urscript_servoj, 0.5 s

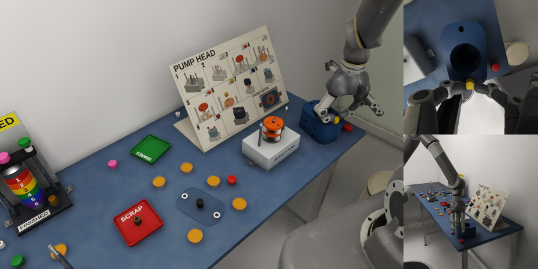R joints 28 37 -7 107 -3 41 48, 499 -291 93, 0 0 -100, -14 -99 0, 15, tips 0 -22 158, 30 125 157, 0 16 160, -30 125 157. Torso joints 858. Base. Camera -13 329 703, 70 -23 -68, -37 -92 -7
servoj([0.4868, 0.6539, -0.1214, 1.8728, -0.0580, 0.7188, 0.8374])
rq_move(231)
set_thumb([0.000, -0.022, 0.158])
set_index([0.030, 0.125, 0.157])
set_middle([0.000, 0.016, 0.160])
set_ring([-0.030, 0.125, 0.157])
set_torso([0.858])
set_base([0.000, 0.000, 0.0000])

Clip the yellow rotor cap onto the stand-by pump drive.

servoj([0.4851, 0.6487, -0.1225, 1.8744, -0.0596, 0.7229, 0.8374])
rq_move(255)
set_thumb([0.000, -0.018, 0.156])
set_index([0.030, 0.119, 0.161])
set_middle([0.000, 0.010, 0.158])
set_ring([-0.030, 0.118, 0.163])
set_base([0.000, 0.000, 0.0002])
